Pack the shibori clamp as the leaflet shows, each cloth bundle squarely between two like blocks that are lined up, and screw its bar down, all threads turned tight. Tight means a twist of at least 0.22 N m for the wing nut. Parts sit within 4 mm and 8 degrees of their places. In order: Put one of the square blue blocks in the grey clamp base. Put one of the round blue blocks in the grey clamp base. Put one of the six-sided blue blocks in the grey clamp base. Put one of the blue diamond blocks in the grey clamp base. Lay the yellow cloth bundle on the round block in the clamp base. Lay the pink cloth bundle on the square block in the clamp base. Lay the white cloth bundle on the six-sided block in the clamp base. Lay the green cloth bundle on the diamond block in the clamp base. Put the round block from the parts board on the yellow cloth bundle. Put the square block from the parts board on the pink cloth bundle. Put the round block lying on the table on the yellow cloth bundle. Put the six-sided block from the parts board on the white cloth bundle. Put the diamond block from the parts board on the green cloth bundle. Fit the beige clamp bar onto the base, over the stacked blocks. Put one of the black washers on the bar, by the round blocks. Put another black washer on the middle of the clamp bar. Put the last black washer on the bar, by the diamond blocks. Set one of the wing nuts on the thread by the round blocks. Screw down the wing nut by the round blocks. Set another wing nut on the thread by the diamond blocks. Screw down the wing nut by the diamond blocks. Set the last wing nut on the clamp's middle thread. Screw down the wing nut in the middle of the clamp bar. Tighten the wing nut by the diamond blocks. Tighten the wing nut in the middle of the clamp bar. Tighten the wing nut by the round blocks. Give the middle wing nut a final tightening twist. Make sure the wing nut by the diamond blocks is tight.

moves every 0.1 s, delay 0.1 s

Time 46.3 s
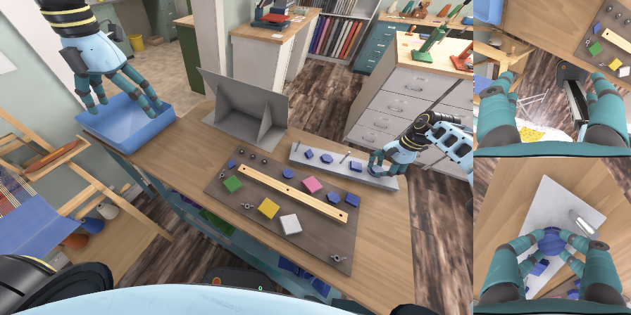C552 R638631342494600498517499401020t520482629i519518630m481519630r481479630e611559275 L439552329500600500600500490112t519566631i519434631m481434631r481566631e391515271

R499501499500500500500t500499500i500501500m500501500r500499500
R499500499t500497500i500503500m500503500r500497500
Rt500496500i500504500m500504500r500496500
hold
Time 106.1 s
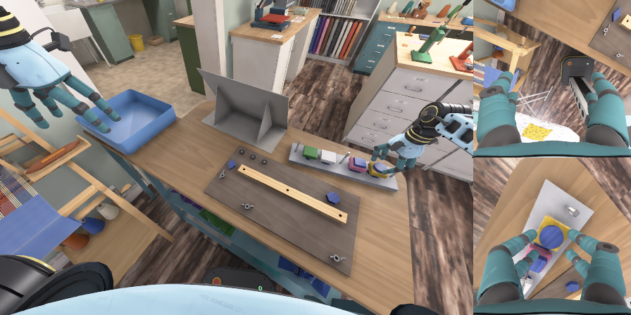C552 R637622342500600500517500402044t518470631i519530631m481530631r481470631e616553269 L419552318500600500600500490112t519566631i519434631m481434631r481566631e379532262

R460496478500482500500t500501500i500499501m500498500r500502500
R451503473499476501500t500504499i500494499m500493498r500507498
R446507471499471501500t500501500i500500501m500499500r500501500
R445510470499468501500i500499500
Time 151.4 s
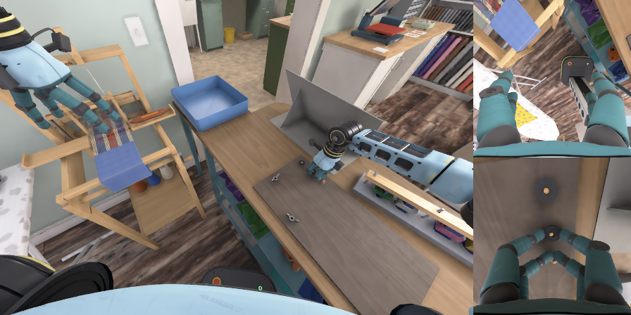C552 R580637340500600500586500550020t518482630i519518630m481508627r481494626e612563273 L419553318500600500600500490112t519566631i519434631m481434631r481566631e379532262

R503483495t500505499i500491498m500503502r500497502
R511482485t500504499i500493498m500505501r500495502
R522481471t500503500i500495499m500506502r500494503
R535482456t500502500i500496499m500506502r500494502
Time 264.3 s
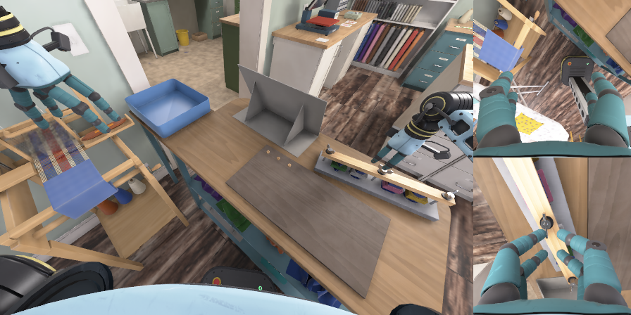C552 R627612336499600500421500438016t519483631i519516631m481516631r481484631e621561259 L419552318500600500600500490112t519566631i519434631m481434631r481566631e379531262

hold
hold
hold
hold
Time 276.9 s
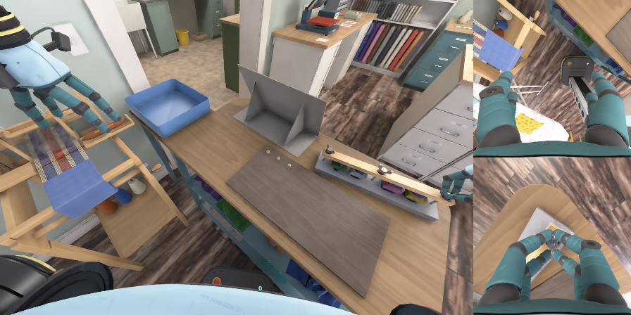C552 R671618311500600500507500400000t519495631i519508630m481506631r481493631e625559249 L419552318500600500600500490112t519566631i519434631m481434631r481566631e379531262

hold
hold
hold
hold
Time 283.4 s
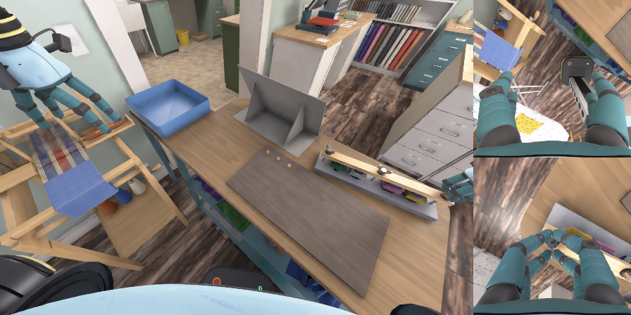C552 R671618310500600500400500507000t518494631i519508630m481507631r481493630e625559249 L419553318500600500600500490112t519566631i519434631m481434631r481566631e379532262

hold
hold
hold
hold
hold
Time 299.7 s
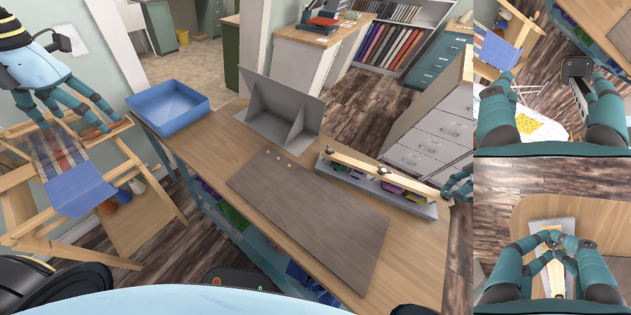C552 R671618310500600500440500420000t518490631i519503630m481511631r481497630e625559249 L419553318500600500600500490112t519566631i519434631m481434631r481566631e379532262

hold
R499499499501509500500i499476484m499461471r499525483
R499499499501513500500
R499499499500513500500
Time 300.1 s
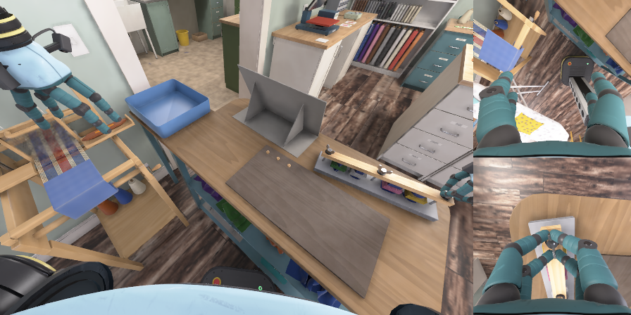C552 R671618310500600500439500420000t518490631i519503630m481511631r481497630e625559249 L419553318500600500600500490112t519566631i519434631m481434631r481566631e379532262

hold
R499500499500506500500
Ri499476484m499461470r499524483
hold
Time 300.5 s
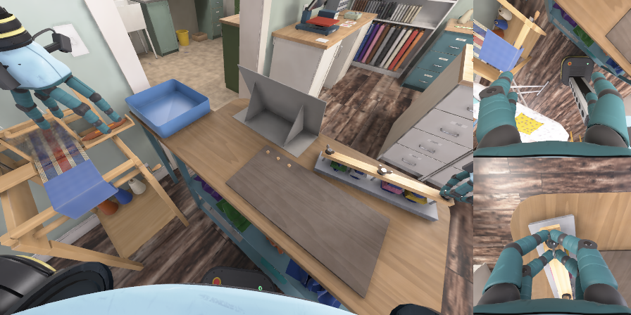C552 R671618310500600500432500427000t518490631i519503630m481511631r481497630e625559249 L419553318500600500600500490112t519566631i519434631m481434631r481566631e379532262

Ri499476484m499461470r499524483
Ri499476484m499461470r499524483
Ri499476484m499461470r499524483
Ri499476484m499461470r499524483
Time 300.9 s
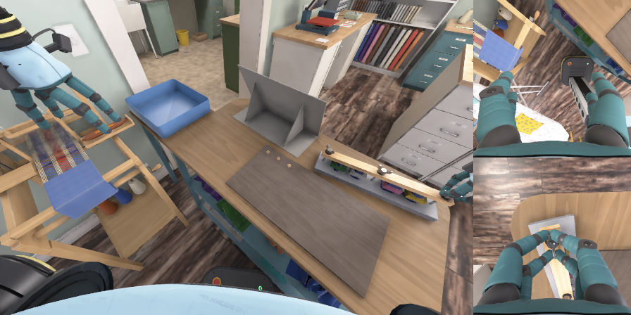C552 R671618310500600500432500427000t518490631i519503630m481511631r481497630e625559249 L419553318500600500600500490112t519566631i519434631m481434631r481566631e379532262

Ri499476484m499461470r499524483
Ri499476484m499461470r499524483
R499499499500506500500i499476484m499461470r499524483
R499499499500511500500i499476484m499461470r499524483
R499499499500514500500i499477485m499461470r499524484
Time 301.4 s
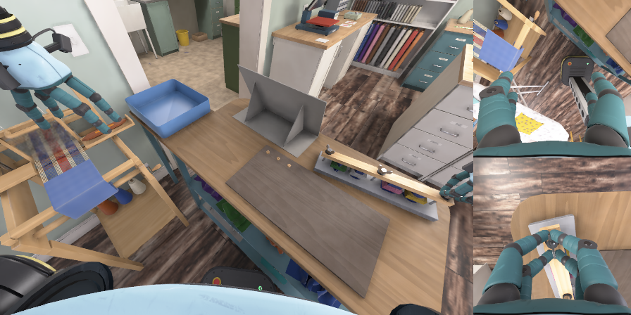C552 R671618310500600500431500427000t518490630i519503630m481510631r481497630e625559249 L419553318500600500600500490112t519566631i519434631m481434631r481566631e379532262

R499499499501512500500i499477485m499461470r499524484
Ri498477485m499460470r499524484
Rt502527484i498478485m499460469r498523484
R499500500500504500500i498478486m499460469r498523485
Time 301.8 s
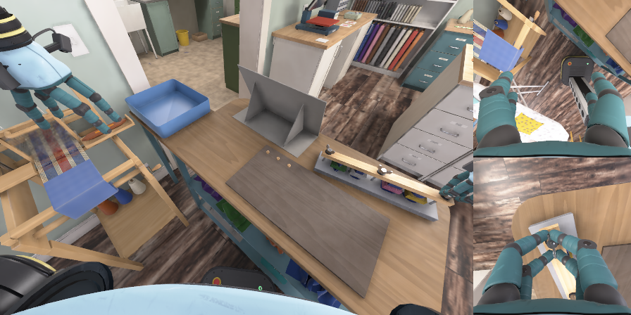C552 R671618310500600500425500434000t518489631i519503629m481511631r481497630e625559249 L419553318500600500600500490112t519566631i519434631m481434631r481566631e379532262

Ri498479486m499460469r498523485
Ri498479486m499459469r498522485
Ri498478486m499459469r498522485
Ri498478486m499459469r498522485
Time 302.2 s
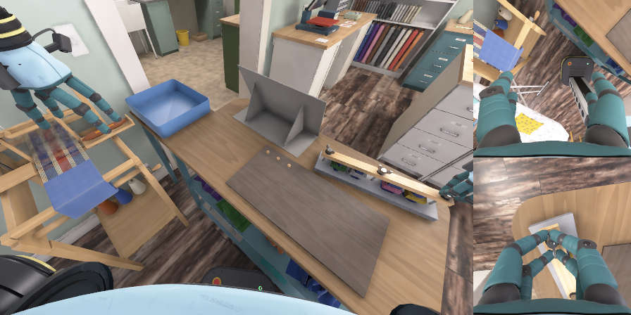C552 R671618311500600500425500434000t518489631i519503629m481512631r481498630e625560249 L419553318500600500600500490112t519566631i519434631m481434631r481566631e379532262

R499499499500507500500i498478486m499459469r498522485
R499499499500511500500i498478486m499459469r498522485
R499500499500511500500i498479486m499459469r498522485
Ri498480487m499459469r498522486
Ri498481487m499458468r498521486
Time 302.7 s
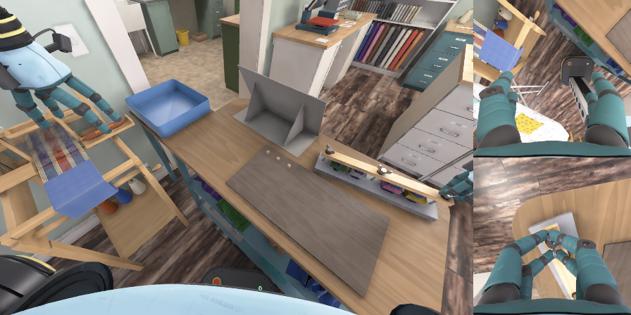C552 R671618310500600500421500438000t518488631i519502629m481512631r481498629e625559249 L419553318500600500600500490112t519566631i519434631m481434631r481566631e379532262

Ri498481487m499458468r498520486
Rt502529483i498481487m499458468r498520486
Ri498481488m498458468r498520487
Rt501517492i499489494m499474486r499512493
R499499500t500502499i500499499m500497499r500501499
Rt500498500i500502500m500502500r500498500
Rt501496500i500504500m500504500r500496500
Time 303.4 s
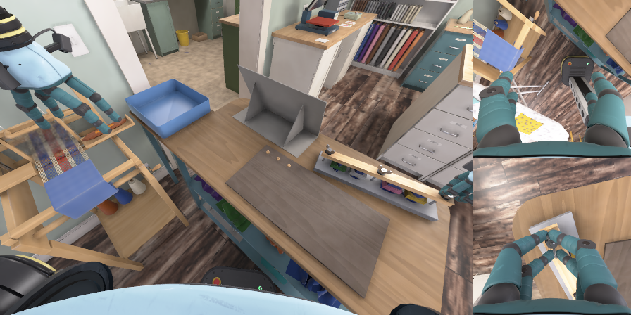C552 R671618310500600500420500439000t517487631i519502629m481513631r481498630e625560249 L419553318500600500600500490112t519566631i519434631m481434631r481566631e379532262

Rt501492499i500515500m500508499r500485500
Rt501491500i500516501m500507499r500484501
Rt501495500m500505499
Rt500501501m500500499
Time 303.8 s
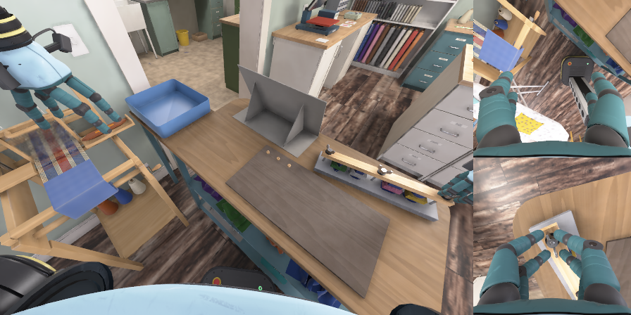C552 R671618311500600500418500442018t518479631i519513630m481521631r481487630e625560249 L419553318500600500600500490112t519566631i519434631m481434631r481566631e379532262

R499498498500495500500t500503500m500498500
R499498499500483500500
R499498499500477500500
R500499499500481500500
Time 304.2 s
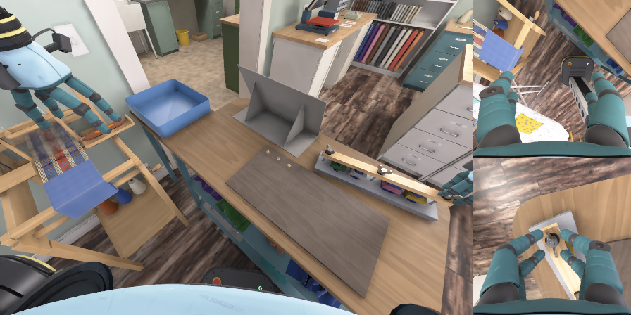C552 R671618310500600500422500438024t518480631i519520631m481521631r481480631e625559249 L419553318500600500600500490112t519566631i519434631m481434631r481566631e379532262

hold
hold
R499499499
hold
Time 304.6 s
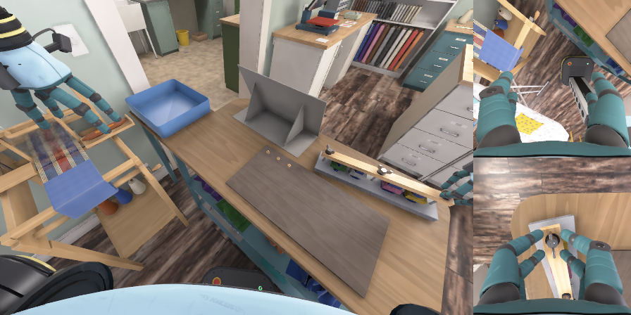C552 R671618310500600500433499426024t518480631i519520631m481520631r481480631e625559249 L419553318500600500600500490112t519566631i519434631m481434631r481566631e379532262

R499498499
R499490499
R499480499i500501500r500499500
R498471497
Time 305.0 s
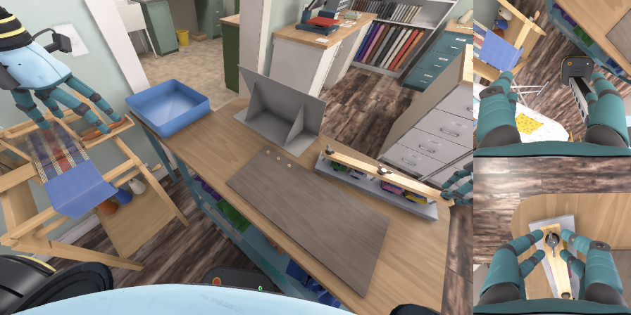C552 R671618310500600499433499426024t518480631i519520631m481520631r481480631e625559249 L419553318500600500600500490112t519566631i519434631m481434631r481566631e379532262

R496467494
R490468483
R483470471501500500500t500495500i500505500m500505500r500495500
R476473461t500483500i500517500m500517500r500483500
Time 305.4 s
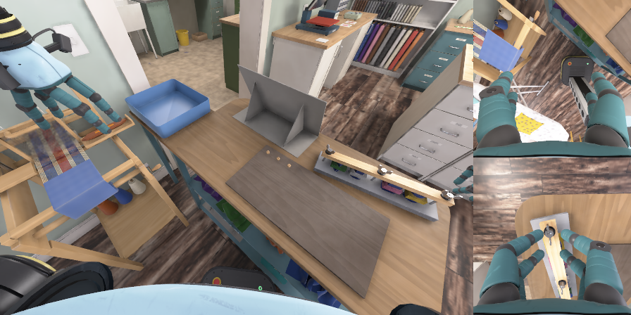C552 R669607308500600500433500426025t518480631i519521631m481520631r481479631e626556246 L419553318500600500600500490112t519566631i519434631m481434631r481566631e379532262

R473476456t500483500m500517500
R474480459i500513500
R478485465r500494500e498481461
R484490477e498492476
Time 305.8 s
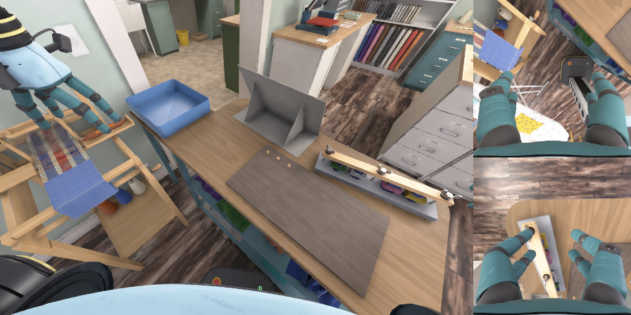C551 R662600296502600501433502426057t518463631i519536631m481536631r481464631e628548228 L419553318500600500600500490112t519566631i519434631m481434631r481566631e379532262

R491495487e498497487
hold
hold
hold
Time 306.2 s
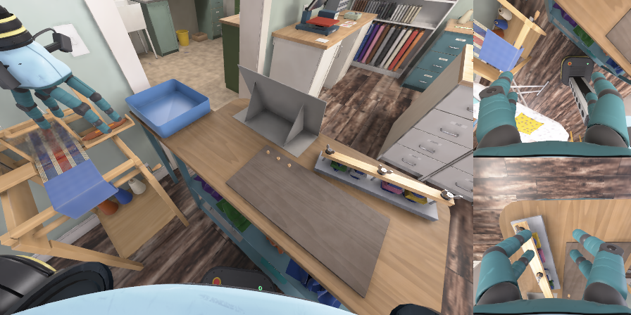C552 R659598291500600501433501426059t518462631i519538631m481537631r481462631e628546221 L419553318500600500600500490112t519566631i519434631m481434631r481566631e379531262

hold
hold
R493502508t500505500i500495500m500495500r500505500
R487506519t500512500i500488500m500488500r500512500
R479510532500501500500t500512500i500488500m500488500r500512500
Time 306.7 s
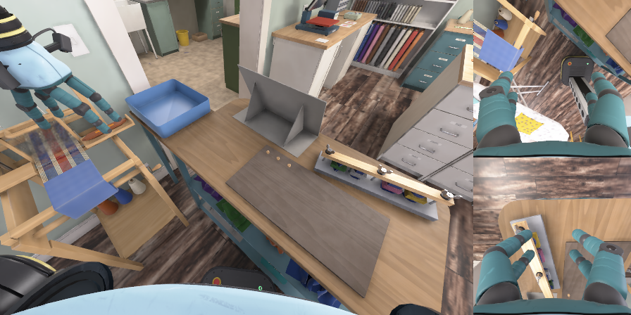C551 R659598292500600500433500426058t518463631i519537631m481537631r481463631e628546222 L419553318500600500600500490112t519566631i519434631m481434631r481566631e379532262

R473513541t500512500i500488500m500488500r500512500
R467516549500502500500t500511500i500488500m500488500r500512500
R464518553500502500500t500503499i500495499m500495499r500506499
R462519556500503500500t500511496i500483494m500482494r500518494
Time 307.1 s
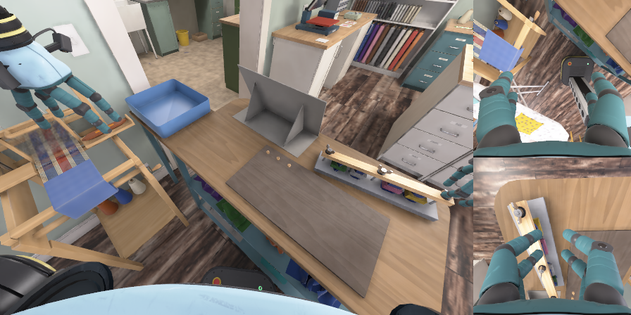C552 R651602303500600500432500427029t518478631i519523631m481523631r481477631e628550230 L419553318500600500600500490112t519566631i519434631m481434631r481566631e379531262

R462518556501503500500t500503499i500496499m500496499r500504499
R463517554t500511497i500484495m500484494r500516494
R466516550501502499500t500498503i500503503m500504503r500496503
R471514542501502499500t500504499i500493498m500492498r500508498
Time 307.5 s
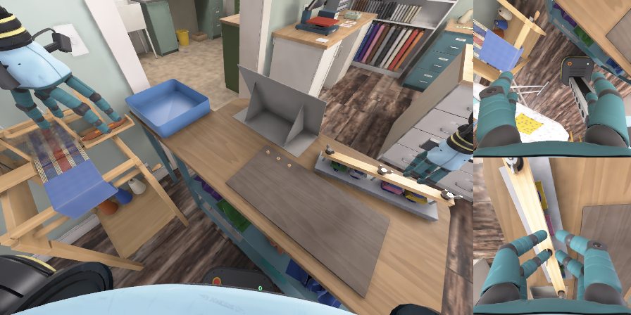C552 R638609323500600499430499429007t518488628i519510628m481510628r481490628e626557246 L419553318500600500600500490112t519566631i519434631m481434631r481566631e379532262

R477511533t500495502i500507503m500508503r500492503
R485506521i500506502m500506502r500494502
R492503510
hold
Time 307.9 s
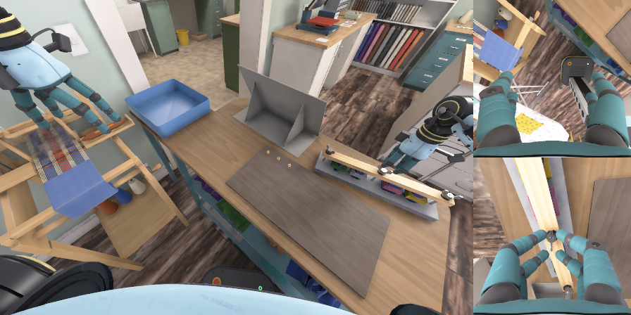C552 R631612333500600500429500430015t518484630i519515630m481514630r481486630e622561257 L419553318500600500600500490112t519566631i519434631m481434631r481566631e379532261

hold
R499500499500500500500
hold
R500503499
R501509498500501500500
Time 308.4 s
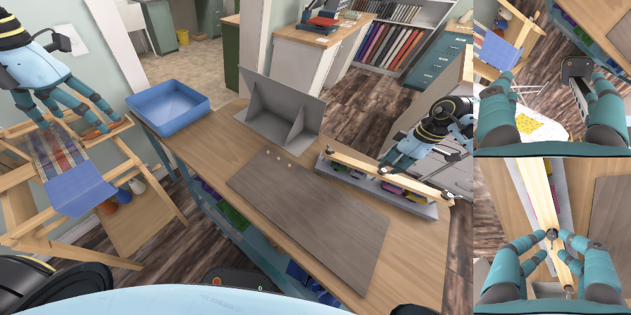C552 R631613334500600500429500430018t518483631i519517631m481516631r481484631e622561258 L419553318500600500600500490112t519566631i519434631m481434631r481566631e379532262

R501514498
R500515498
R500512499t500504500i500496500m500496500r500504500
hold
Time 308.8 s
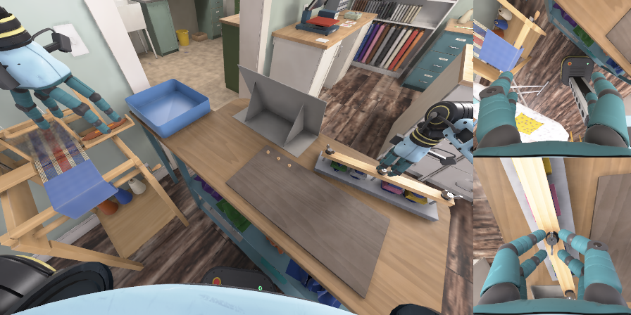C552 R631616334500600500428500431018t518483631i519517631m481516631r481484631e622562258 L419553318500600500600500490112t519566631i519434631m481434631r481566631e379532262

R500504499t500504500i500496500m500496500r500504500
Rt500504500i500496500m500496500r500504500
Rt500504500i500496500m500496500r500504500
Rt500504500i500496500m500496500r500504500
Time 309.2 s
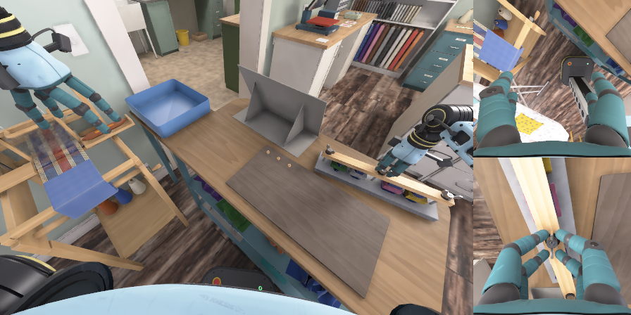C552 R631618334500600500428500431009t518488631i519513631m481512631r481488631e622562258 L419553318500600500600500490112t519566631i519434631m481434631r481566631e379532262

R499500499t500504500i500496500m500496500r500504500
Rt500504500i500496500m500496500r500505500
R499500499500505500500t500499500i500495500m500501500r500499500
R499500499500514500500t500508496i500488494m500487494r500513494
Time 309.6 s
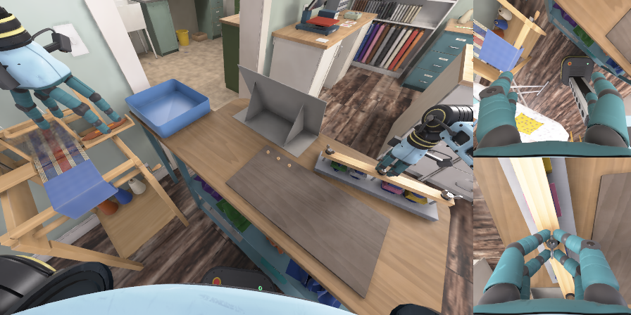C552 R631618334500600500428500431001t518491631i519509631m481509631r481491632e622563258 L419553318500600500600500490112t519566631i519434631m481434631r481566631e379532262

R500500499500523500500t500517490i500476485m500474484r500526484
R500500499500529500500t500525485i500468477m500465476r500534476
R500500499501526500500i500471479m500465475r500530478
R499500499500518500500i500473481r500527481
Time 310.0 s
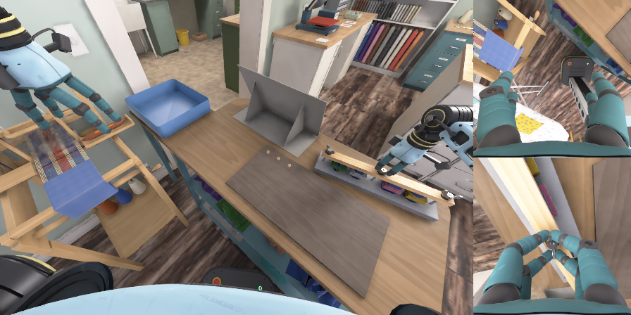C552 R631619334500600500414500449000t518490631i519504629m481510631r481496629e621563258 L419553318500600500600500490112t519566631i519434631m481434631r481566631e379532262

hold
Rt501525485
hold
hold
